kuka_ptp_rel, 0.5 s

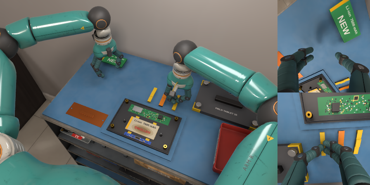R joints 129 51 -91 88 106 -81 -27, 551 -78 33, -1 1 -100, 1 100 1, 0, tips 0 -7 145, 12 6 147, -12 6 147. L joints 126 69 -87 91 -75 89 16, 561 215 73, 0 2 -100, 83 -55 -1, 57, tips 0 40 146, 12 -35 147, -12 -35 147. Torso joints 357. Base. Camera 64 -163 700, 55 27 -79, 41 -91 -4

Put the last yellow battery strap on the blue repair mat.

L: PTP_REL {A1 -0.75, A2 -0.68, A3 -0.28, A4 -6.89, A5 0.19, A6 -0.16, A7 7.37}
L: GRIP(49.8)
L: SET_thumb({thumb_x 0.0, thumb_y 1.8, thumb_z 0.1})
L: SET_index({index_x 0.0, index_y 1.5, index_z 0.1})
L: SET_middle({middle_x 0.0, middle_y 1.6, middle_z 0.1})
